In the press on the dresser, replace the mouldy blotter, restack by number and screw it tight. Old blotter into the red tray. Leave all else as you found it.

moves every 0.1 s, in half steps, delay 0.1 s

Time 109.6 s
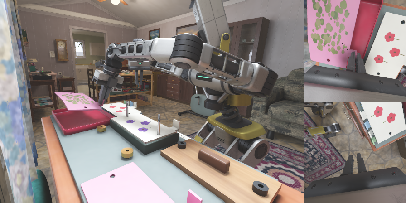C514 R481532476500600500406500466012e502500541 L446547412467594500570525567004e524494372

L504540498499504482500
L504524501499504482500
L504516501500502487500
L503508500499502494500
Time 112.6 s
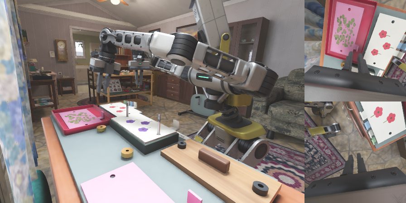C514 R481532475500600500406500466012e501500541 L447532412480598500575516565016e523491383

R500500497 L500500497 B500500542
B500500555
L500500497 B500500562
B500500563
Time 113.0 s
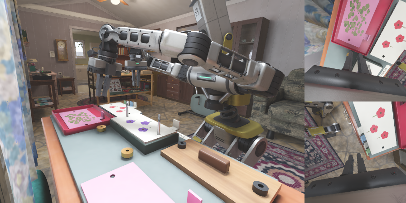C514 R477532460500600500412500453012e491500530 L453532392480598497565516574016e531491376

B500500559
B500500548
B500500533
B500500515
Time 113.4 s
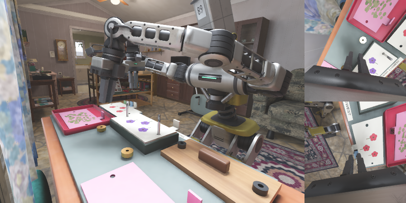C514 R476532442500600500420500439012e477499512 L463532371480598494552515584016e544491367

R500500503 L499500504
hold
hold
hold
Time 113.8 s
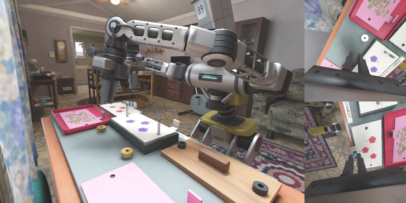C514 R477532441500600500421500438012e476500509 L464532370481598494551516585016e546491366

L510500488500502500496
L523500475500504497500
L542500451501508496500
L557500435501510493500
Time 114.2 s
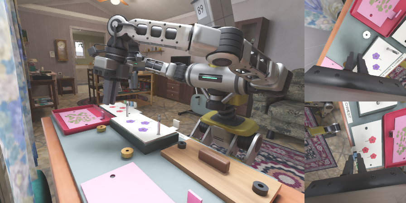C514 R477532441500600500421500438012e476500510 L468533366482598494553515583012e548490362

L566500425501512493500e555490429
L567500423501512493500e557492435
L569500420499512492500e555498441
L569502420500514490500e555502447
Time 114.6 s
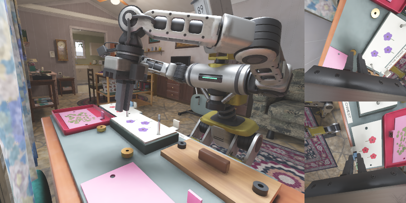C514 R477532441500600500421500438012e476500510 L482533349486599496561512579012e559489347

L568500421502514491500e553502453
L568500421502512491500e554504459
L568500421501512493500e553506463
L568502421501512493500e552506467
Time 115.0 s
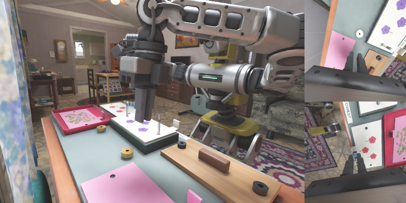C514 R477532441500600500421500438012e476500510 L497533332492600498569507572012e571489336

L569500420502512491500e548506472
L568502421502512491500e543508475
L564516426501512493500e542514477
L558536431501512493500e539520480
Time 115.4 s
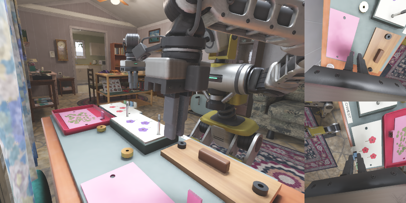C514 R477532441500600500421500438012e476499510 L512533314497600499576503565012e582491329

L539562454501508496500
L519580477
L506568492
L501544498500500500500
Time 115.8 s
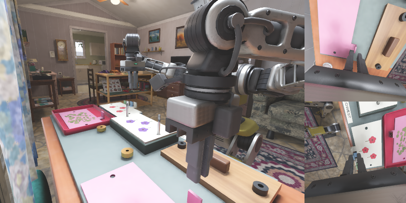C514 R477532441500600500421500438012e476500510 L519547306500600500579500561012e588497325

L499520502
hold
hold
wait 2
L500510500
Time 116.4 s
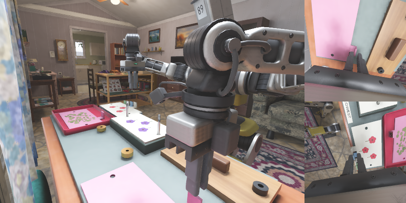C514 R477532441500600500421500438012e476500510 L519551306500600500579500561012e589500324

L499522502
L499530502
L500530500
L500528500
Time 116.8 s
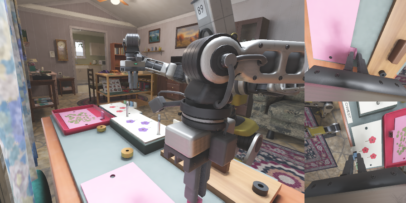C514 R477532441500600500421500438012e476500510 L519556306500600500579500561012e589501323

L500524500
L500514500
hold
hold
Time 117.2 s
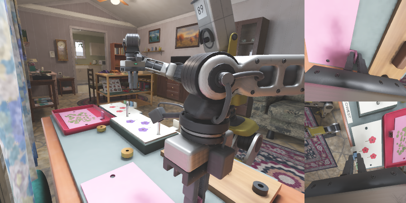C514 R477532441500600500421500438012e476500510 L519560306500600500579500561012e589504323

L500500500500500500488
Le499492502
hold
hold
hold
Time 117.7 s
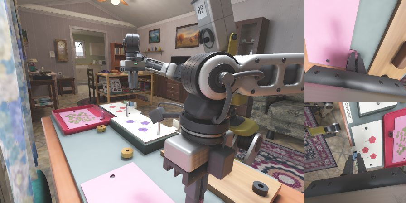C514 R477532441500600500421500438012e476500510 L519560306500600500579500561004e589503323

hold
L500496500501500506500
L500492500501498511500
L498488499501498521500
L497484500501498531500
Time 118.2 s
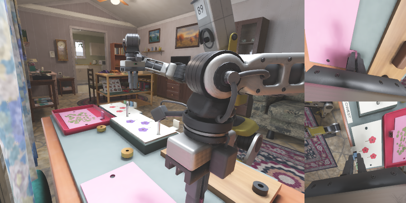C514 R477532441500600500421500438012e476500510 L519559306496600500579503562004e591503322

L499480502502498535500
L499472502502496535500
L499446502502498522500
L500414500501500511500
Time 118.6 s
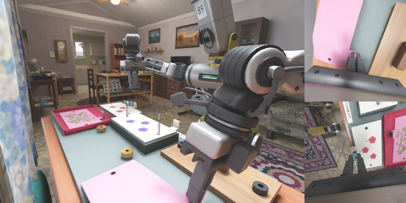C514 R477532441500600500421500438012e476500510 L518555306471596501574521564004e605504320

L497398503e494460508
L498400512e491456511
L496426546
L496458582
